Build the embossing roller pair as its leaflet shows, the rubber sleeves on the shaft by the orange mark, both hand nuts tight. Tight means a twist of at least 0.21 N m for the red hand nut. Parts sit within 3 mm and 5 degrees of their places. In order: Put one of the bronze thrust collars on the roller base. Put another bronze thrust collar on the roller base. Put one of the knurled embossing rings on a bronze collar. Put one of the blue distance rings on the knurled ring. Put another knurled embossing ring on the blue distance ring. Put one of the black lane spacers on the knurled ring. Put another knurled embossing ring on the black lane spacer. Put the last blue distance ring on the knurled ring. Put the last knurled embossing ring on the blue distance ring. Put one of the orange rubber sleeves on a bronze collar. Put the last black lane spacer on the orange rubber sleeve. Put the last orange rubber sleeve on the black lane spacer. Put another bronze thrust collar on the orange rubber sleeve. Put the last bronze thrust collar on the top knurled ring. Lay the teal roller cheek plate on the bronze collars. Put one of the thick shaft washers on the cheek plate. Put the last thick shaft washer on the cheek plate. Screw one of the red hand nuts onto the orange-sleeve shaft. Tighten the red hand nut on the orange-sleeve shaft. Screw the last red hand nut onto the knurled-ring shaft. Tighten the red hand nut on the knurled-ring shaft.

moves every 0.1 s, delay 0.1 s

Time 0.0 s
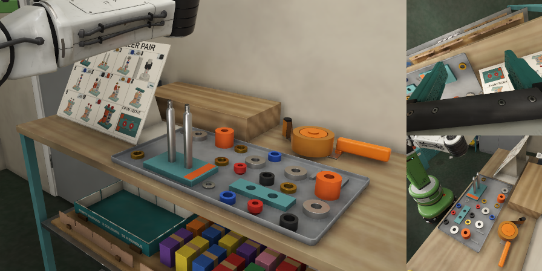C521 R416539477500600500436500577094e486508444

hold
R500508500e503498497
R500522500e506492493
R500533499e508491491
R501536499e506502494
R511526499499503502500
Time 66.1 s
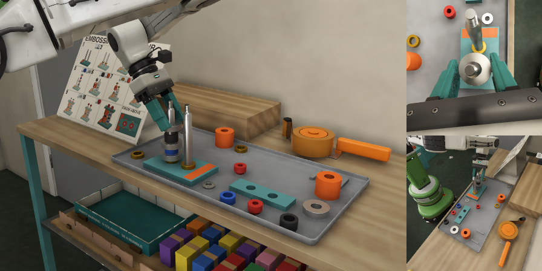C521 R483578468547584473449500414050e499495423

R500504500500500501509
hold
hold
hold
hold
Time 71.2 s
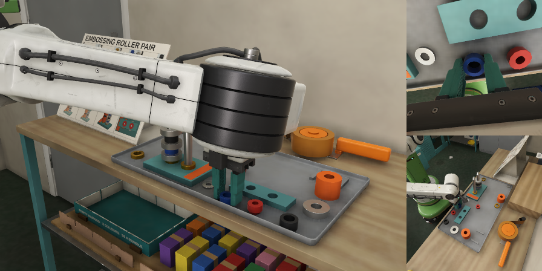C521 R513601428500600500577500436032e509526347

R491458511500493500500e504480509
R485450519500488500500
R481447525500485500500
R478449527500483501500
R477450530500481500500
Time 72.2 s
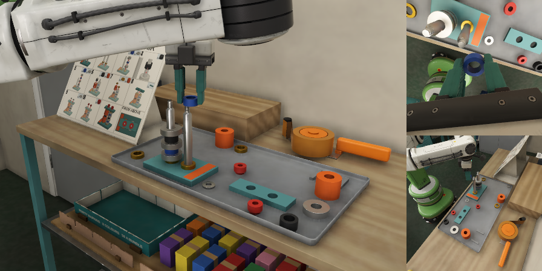C521 R491555457500600500599500487032e513500378

R471499537500489500500
R480508526500493500500
R490508513501497500500
R496503504
hold
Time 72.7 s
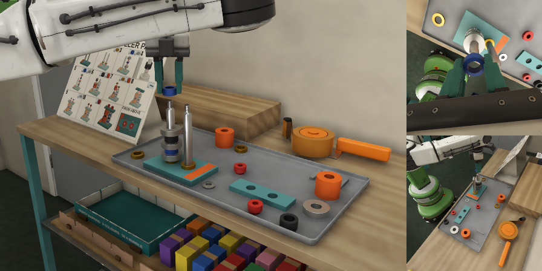C521 R481556469500600500600500499032e512501393

hold
R500507500
R500515500
R500520500
R500520499
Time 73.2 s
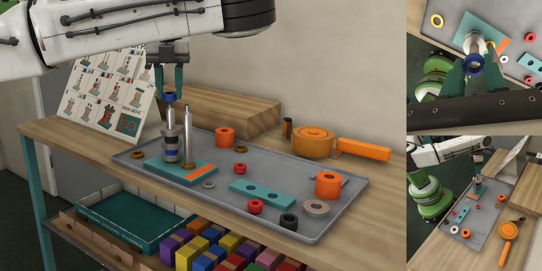C521 R481561470500600500600500499032e513503393

R500520499500499500500
R499521500e502517500
R500523500e501518502
R500523500e501513500
R500518500e501509499
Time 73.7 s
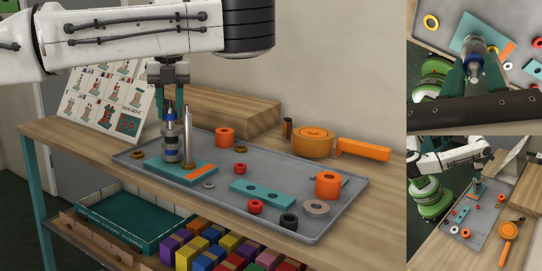C521 R482573469500600500600500500032e513511393

R499511500500500500514
R500505500500500500508
hold
hold
hold
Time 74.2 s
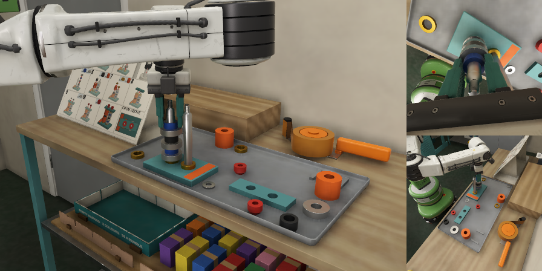C521 R482577470500600500600500500038e513513393

hold
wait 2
R500486500
R501470499501500500500
R505455496503499500500
R512449492505499500500
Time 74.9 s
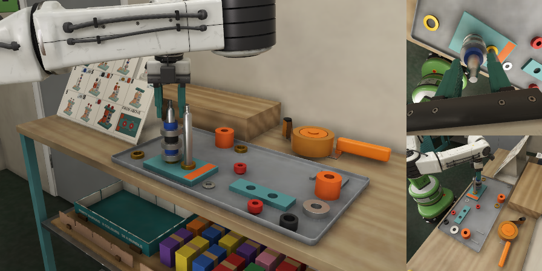C521 R482566469500600502600500500040e513507391

R525455483507498500500
R538469475509497501511
R546488469509497501500
R549504468510497501500
R549515468510497501500
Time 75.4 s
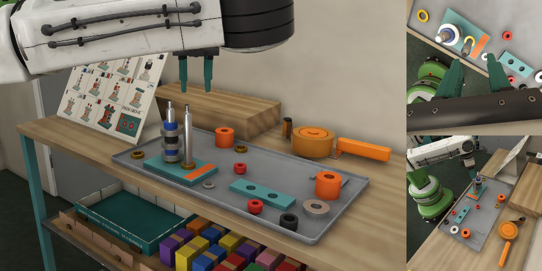C521 R499552457499599515600500505040e514503371

R549521468511497501522
R547525469511497501500
R546528469511497500500e485542457
R545529470510497501500
R544530471510497501500
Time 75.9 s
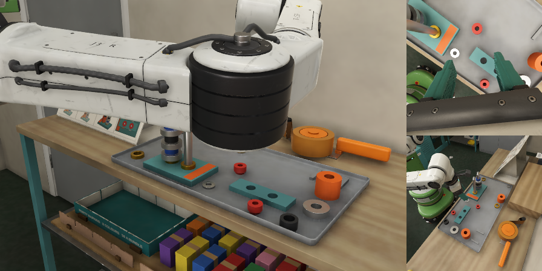C521 R524565440496594535599500511062e508522343

R544532471510497501500
R543533471509497501500
R543533472508497501500
R541531473508498501500
R534525477506499500500
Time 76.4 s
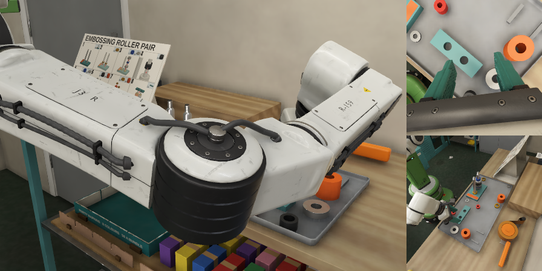C521 R549583423491586551599501517062e499543333

R525517483503499500500
R513508492
hold
R500500500500500499500
hold
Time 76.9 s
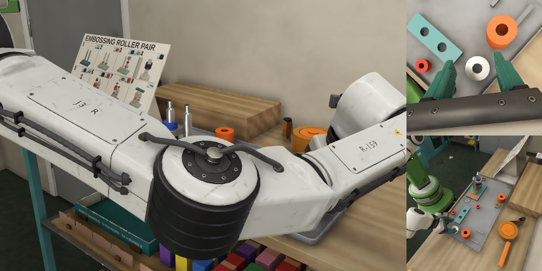C521 R556588419490584553598500518062e499546334

hold
R500510500
R500522500
R499527500
R499524500
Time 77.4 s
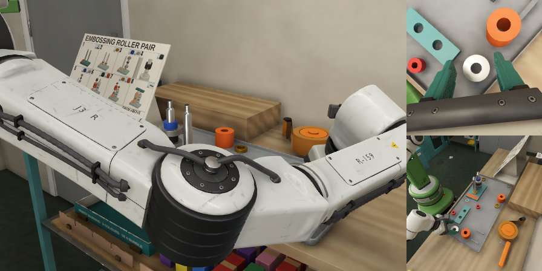C521 R556596419490584553598500518062e498549335

R500517500
R500511500
R500505500
hold
hold
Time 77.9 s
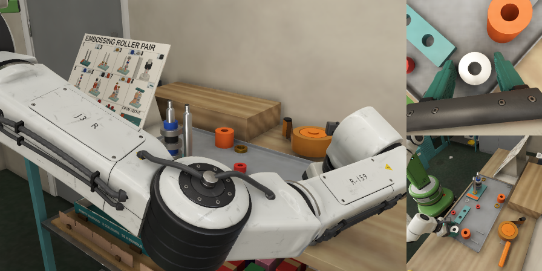C521 R556601419491584553598500518062e497552335

R500499500500500500477
hold
hold
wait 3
R500500500
hold
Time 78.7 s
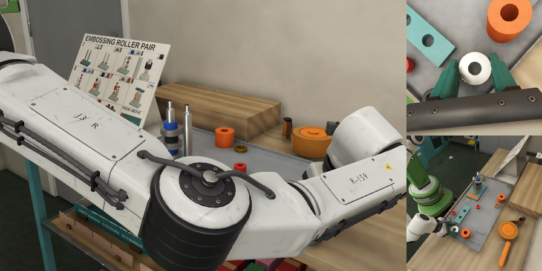C521 R556601419490584553598500518050e497552335

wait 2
R498490501
R495479503
R486468510501498500500
R475464517501497500500
R467462522500496500500
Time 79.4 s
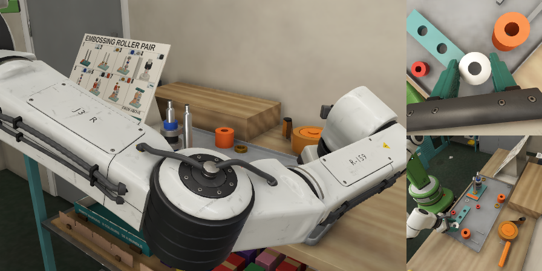C521 R550590423490584554598500520050e498548333

R463462524500495500500
R460463526500494501500
R460464527500494501500
R459466528500493501500
R458467528500493500500e510489514
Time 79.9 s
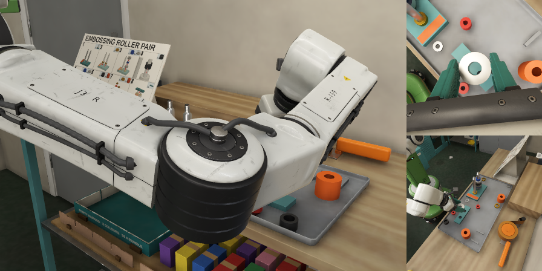C521 R532573435485584552596500528050e501541334

R458469528500493500500e510490515
R457471529501493500500e511487518
R456473530501493501500
R455475530500494501500
R454478531500494500500
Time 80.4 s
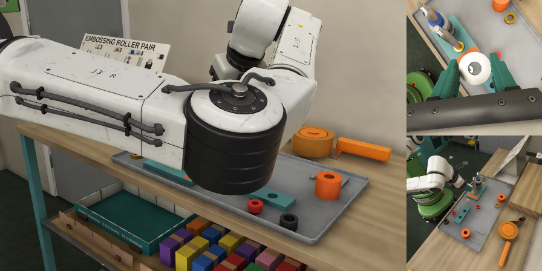C521 R507557453477584549591500541050e508532346

R453482531500494500500
R452490531500495500500
R454497530501496500500
R463504525501497500500
R475508517500498501500
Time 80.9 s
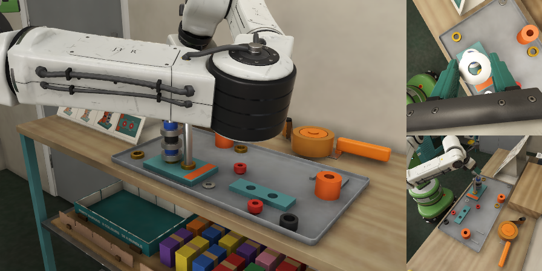C521 R484553469474584548587500548050e513526363

R488506508
R496502502501499500500
hold
R500499500500500500500
R500499500
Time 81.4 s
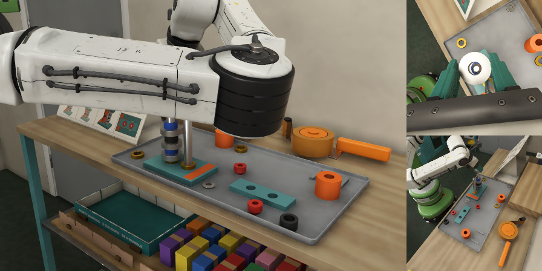C521 R480555471473584547587500550050e514527366

hold
R500503499
R500509499
R500515499
R500517500
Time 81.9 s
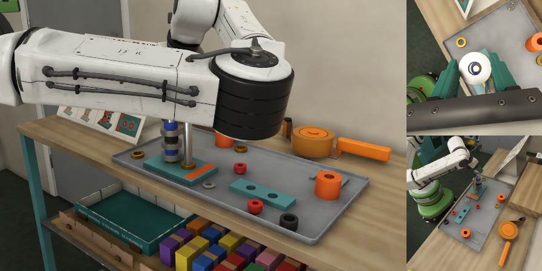C521 R481558471473584547587500549050e513530365

R500517500
R500517499
R500517499
R500516500
R500514500
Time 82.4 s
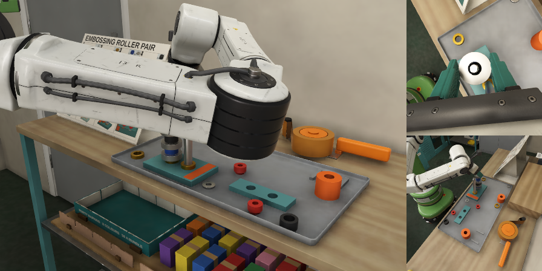C521 R481568471473584547587500550050e512535364

R500510500
R500506499500500500515
R500503500500500500509
R500500500
hold
